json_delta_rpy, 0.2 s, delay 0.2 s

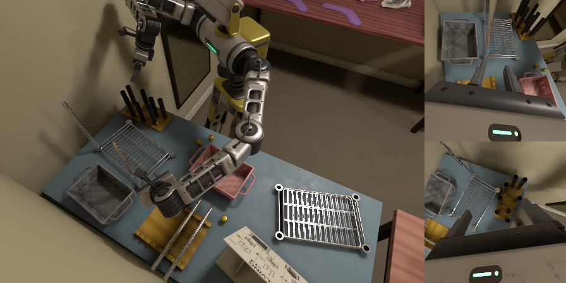R 419 -105 354, 46 -21 -87, -43 -90 -1, 110. L 548 353 275, 11 -76 -64, -99 -15 0, 38. Base. Camera 525 756 986, -26 -50 -82, -87 49 -2

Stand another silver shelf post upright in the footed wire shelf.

{"left": {"position": {"x": 2.7, "y": 18.9, "z": -22.3}, "rotation": {"roll": 5.3, "pitch": -5.7, "yaw": -3.0}}}
